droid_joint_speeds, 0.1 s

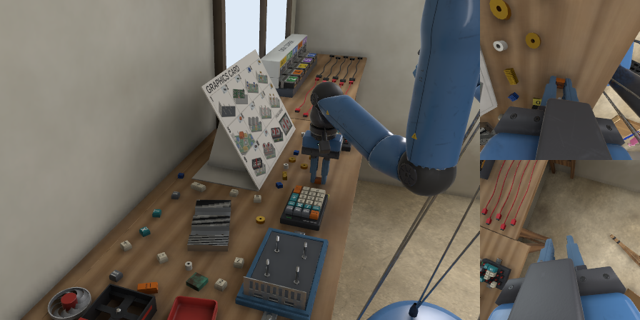R joints 29 -8 138 0 -95 0, 411 -398 191, 50 -27 -82, -48 -88 0, 28. L joints -15 -10 114 0 -104 -44, 361 143 17, 0 0 -100, -85 -53 0, 17. Torso joints 702. Base. Camera -238 895 564, 69 -56 -47, -63 -78 0

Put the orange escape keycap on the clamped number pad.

[0.00, 0.00, 0.00, 0.00, 0.00, 0.00, 0.71, 0.00, 0.03, 0.25, 0.00, -0.28, 0.00, 0.87, 0.000, 0.000, 0.000, 0.00]
